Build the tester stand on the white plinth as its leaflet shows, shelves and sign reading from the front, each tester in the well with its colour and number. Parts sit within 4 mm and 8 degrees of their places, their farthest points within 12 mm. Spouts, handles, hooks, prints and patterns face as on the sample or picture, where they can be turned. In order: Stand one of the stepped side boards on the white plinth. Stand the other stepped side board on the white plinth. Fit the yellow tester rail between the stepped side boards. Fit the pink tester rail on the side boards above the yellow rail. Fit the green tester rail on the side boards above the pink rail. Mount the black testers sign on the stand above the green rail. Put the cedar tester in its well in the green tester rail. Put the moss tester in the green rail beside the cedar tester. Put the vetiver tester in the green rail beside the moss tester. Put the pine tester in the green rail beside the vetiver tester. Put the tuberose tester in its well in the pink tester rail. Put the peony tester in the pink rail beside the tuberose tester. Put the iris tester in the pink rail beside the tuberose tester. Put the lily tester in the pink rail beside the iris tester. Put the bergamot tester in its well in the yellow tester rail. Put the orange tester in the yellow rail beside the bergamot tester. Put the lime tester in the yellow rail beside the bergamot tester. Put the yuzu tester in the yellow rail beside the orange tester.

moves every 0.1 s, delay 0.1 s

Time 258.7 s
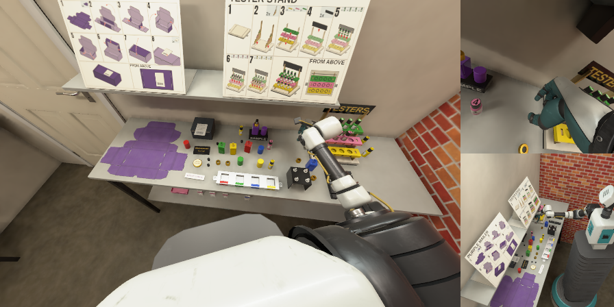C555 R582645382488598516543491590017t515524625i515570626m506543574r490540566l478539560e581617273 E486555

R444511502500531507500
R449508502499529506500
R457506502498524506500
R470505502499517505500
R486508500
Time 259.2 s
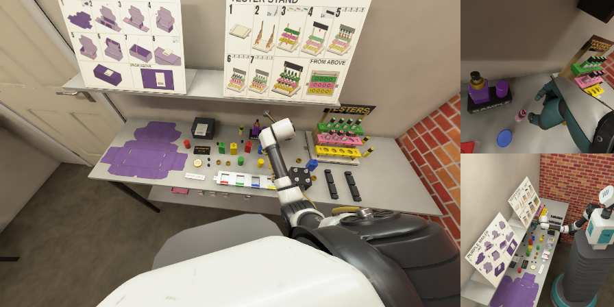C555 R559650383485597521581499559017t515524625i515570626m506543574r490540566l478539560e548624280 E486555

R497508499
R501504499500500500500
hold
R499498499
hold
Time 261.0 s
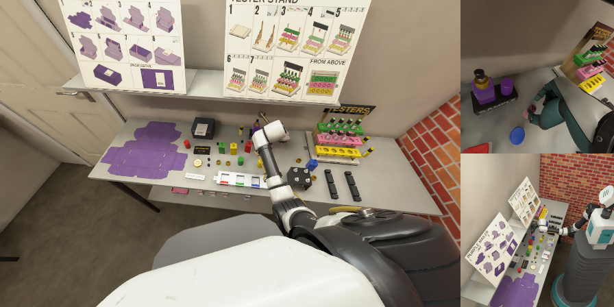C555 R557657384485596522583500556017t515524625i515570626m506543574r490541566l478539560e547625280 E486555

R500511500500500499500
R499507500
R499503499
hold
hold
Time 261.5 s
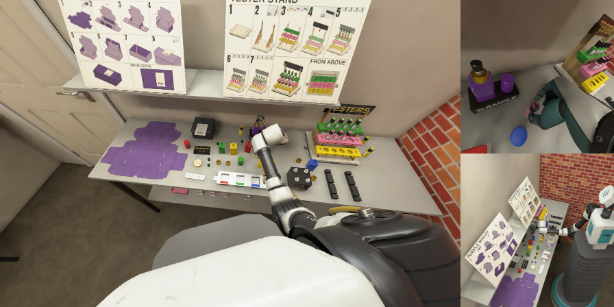C555 R557661384486597522583500556017t515524625i515570626m506543574r490541566l478539560e547625280 E486555

Rt500506500i500494500
hold
Rt500506500i500493500
Rt500505500i500493500
Rt500505500i500493500
Rt500501499i500496499
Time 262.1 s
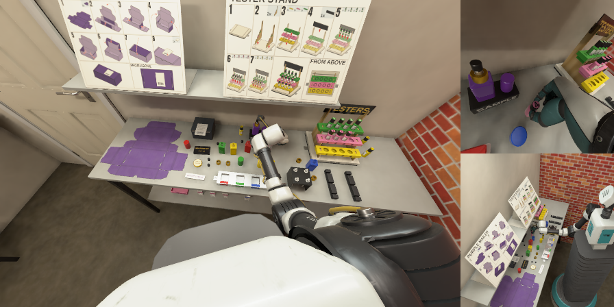C555 R557660384486597522583500556007t515530625i515562626m506543574r490541566l478539560e547625280 E486555

Rt500506498i501494498m500500499r500500499l500500499
Rt501510496i502491496m500500497r500500497l501500497
R499493499t501511497
R499484499i501491497m500500497r500500497
R505475498500500499500m500500497r500500497l501501497
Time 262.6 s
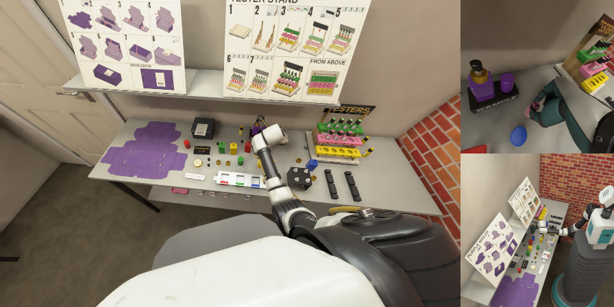C555 R557659384486597522583500556006t515531624i516560625m506544572r490540563l479539557e547625280 E486555

R518471494500501496500m500500497
R532474489500501493500m500500497r500500497
R543482485500502490500m500500497r500500497l500500498
R549487484499502490500
R551488484499502490500m500500497r500501497l500500498
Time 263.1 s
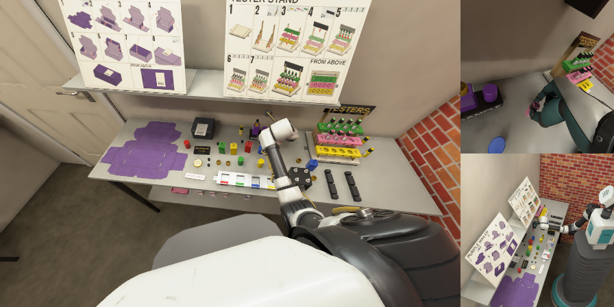C555 R572649380496598522584491554006t515531624i515560625m506544567r490540559l479540554e559624277 E486555

R551487485499502490500
R551488486499503490500m500500497l500501498
R551487487499503491500
R551488488498504492500m500501498r499501499
R551489489497504492500
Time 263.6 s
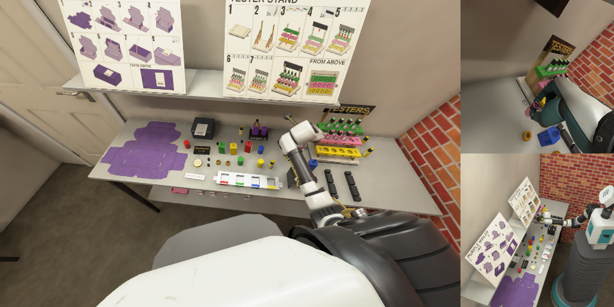C555 R598643373512597520584479551006t515531624i515560625m507544564r490541557l478541551e581617271 E486555

R552491490497504493500
R553493491496504495500
R554496491496505497500
R554497493496505498500
R555497494496505501500
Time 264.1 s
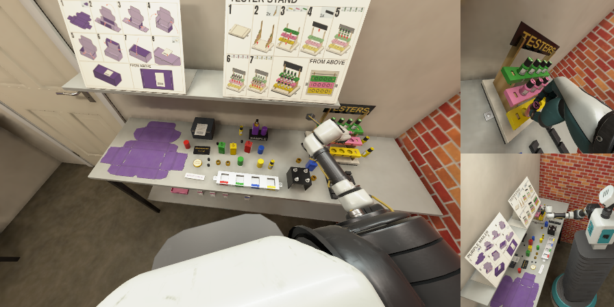C555 R625641368522597512585475546006t515531624i515560625m507545563r490542556l478541551e599604270 E486555

R554492498497504504500
R552485502499504508500
R547477509503504513500
R540472518507503517500
R529477523511501518500
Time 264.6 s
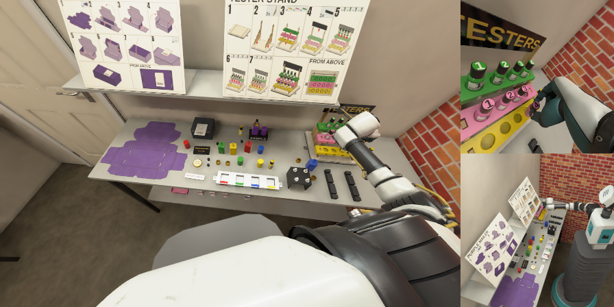C555 R650635370509599510591488540006t515531624i515560625m507545563r490542556l478541551e610587275 E486555

R517490523512500516500
R508502517509499511500
R501509508
R498507501
R497503498
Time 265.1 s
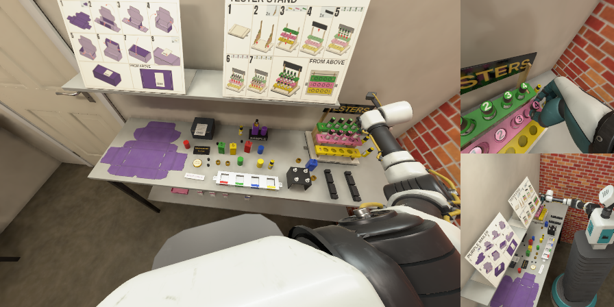C555 R657633378489597523592501540006t515531624i515560625m507545563r490542556l478541551e608586280 E486555

hold
R499498499
hold
hold
hold
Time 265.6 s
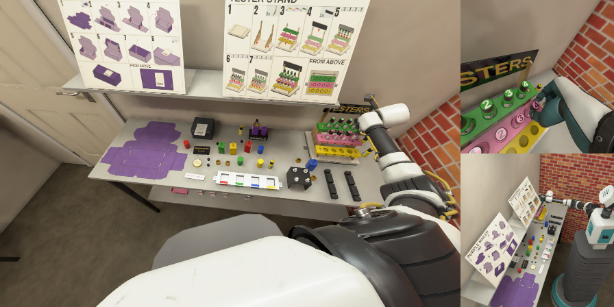C555 R657635378490597523592500540006t515531624i515560625m507545563r490542556l478541551e607587281 E486555

hold
hold
R498498498
hold
R498497498
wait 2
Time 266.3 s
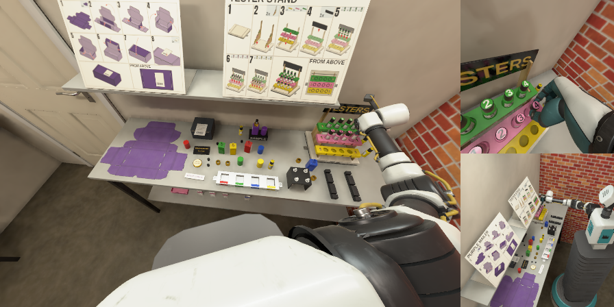C555 R656635378490597523592500540006t515531624i515560625m507545563r490542556l478541551e608587280 E486555

hold
R499499499501502499500
R499500499501504499500
R498504499
R498507499500502500500
R499508499
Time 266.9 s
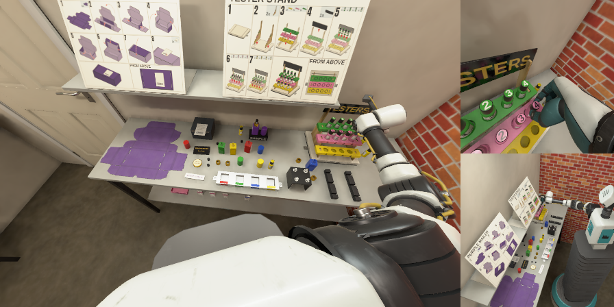C555 R656637378491597524593499536006t515531624i515560625m507545563r490542556l478541551e606589281 E486555

R499506499
R499503499
hold
hold
hold
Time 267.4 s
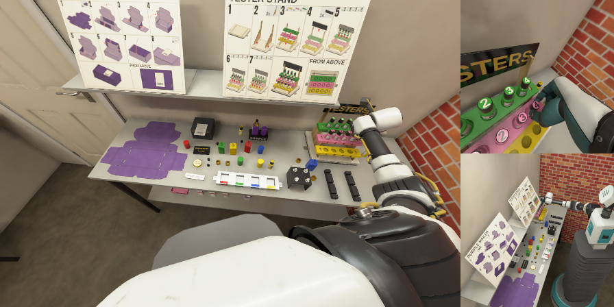C555 R657639378491597524593499536006t515531624i515560625m507545563r490542556l478541551e605590282 E486555

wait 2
Rt501507498i501493498r500501500l500501500
Rt500502500i500498500
Rt500499500i500501500r500499500l500499500
Rt500497500i500503500r500499500l500499500
Rt500495500i500505500
Rt500493500i499509500m500499505r500500503l500500503
Rt500496500i499506500m500499504r500499504l501499503
Rm500499508r500499508l501499506
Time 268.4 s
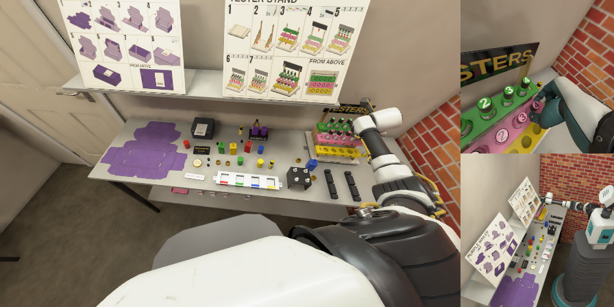C555 R657639378491597524593499536016t515525624i515568626m507544565r490541558l478541553e605590282 E486555

Rm500500504
Rm500501504l501499504
R499496499m500500502r500500502l500500502
R499488499m500500502l500500502
R498479499499500498500m500500502r500500501
